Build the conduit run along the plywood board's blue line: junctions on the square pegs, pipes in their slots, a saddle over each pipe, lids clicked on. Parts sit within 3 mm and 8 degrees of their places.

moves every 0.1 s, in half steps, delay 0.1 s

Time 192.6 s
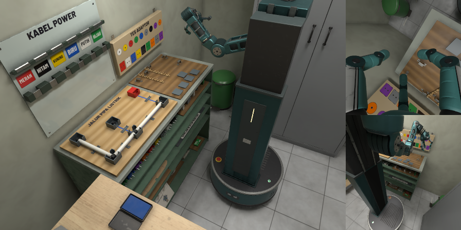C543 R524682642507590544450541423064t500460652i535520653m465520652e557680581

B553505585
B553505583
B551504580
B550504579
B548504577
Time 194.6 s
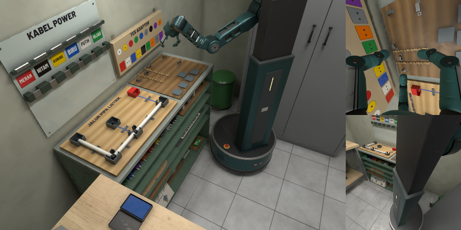C543 R480682611473590535521541411064t500460652i535520653m465520652e547680593

R501498498
hold
hold
hold
hold
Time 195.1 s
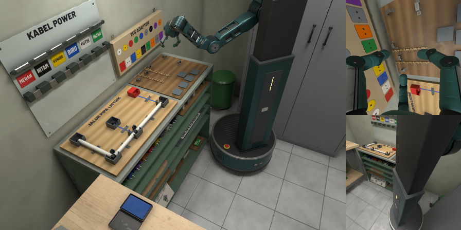C543 R481682610473590535521541411064t500460652i535520653m465520652e547680593

hold
R502510531500508500500t500502500i498499500m501499501
R505520563500518500500t500508500i493496500m506496501
R508528589502526499500t500512500i489494500m510494500
R512532603502530501500t500511500i490494500m511494500
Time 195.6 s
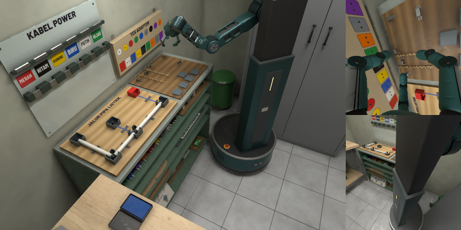C543 R481684619476590537514541410055t500465653i531518653m468518653e546681596

R519538613502534501500t500503499i496497499m505497499
R526540617502536501500t500501500i498499500m501499500
R531540618502536501500t500501500i498499500m502499500
R535540617503536503500t500505499i494497498m506496498
R540542615505536505500t500501500i499499500m501499500
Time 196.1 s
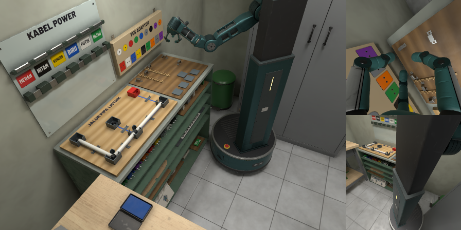C543 R488695649488589544484543411038t500473652i523513652m476514652e546688612

R544542612505536505500t500503499i495497498m505497498
R547542609504536505500t500499501i502501501m499501501
R553544608504536507500
R557548607507536509500
R560548604507536510500
